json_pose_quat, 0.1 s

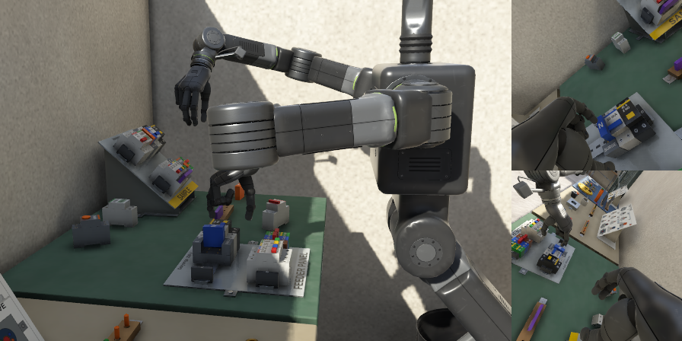R 521 -165 284, 0 0 -100, 18 98 0, 52, tips 15 13 124, 24 80 126, 6 80 125, -10 40 66, -21 39 60. L 379 96 117, 0 0 -100, -100 -1 0, 43, tips 15 -7 124, 16 -86 126, 6 -44 74, -10 -40 66, -21 -39 59. Base. Camera 160 1099 458, 16 -96 -23, -99 -16 1
{"right": {"position": [0.521, -0.165, 0.284], "rotation": [0.000, 0.089, 0.996, 0.002], "gripper": 0.052, "thumb": [0.015, 0.013, 0.124], "index": [0.024, 0.080, 0.126], "middle": [0.006, 0.080, 0.125], "ring": [-0.010, 0.040, 0.066], "little": [-0.021, 0.039, 0.060]}, "left": {"position": [0.379, 0.096, 0.117], "rotation": [0.000, 0.709, -0.705, 0.000], "gripper": 0.043, "thumb": [0.015, -0.007, 0.124], "index": [0.016, -0.086, 0.126], "middle": [0.006, -0.044, 0.074], "ring": [-0.010, -0.040, 0.066], "little": [-0.021, -0.039, 0.059]}, "base": [0.000, 0.000, 0.000]}

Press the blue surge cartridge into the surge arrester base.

{"left": {"position": [0.380, 0.096, 0.114], "rotation": [0.001, 0.709, -0.705, 0.000], "gripper": 0.041, "thumb": [0.015, -0.009, 0.124], "index": [0.016, -0.084, 0.126], "middle": [0.006, -0.044, 0.073], "little": [-0.021, -0.039, 0.060]}}
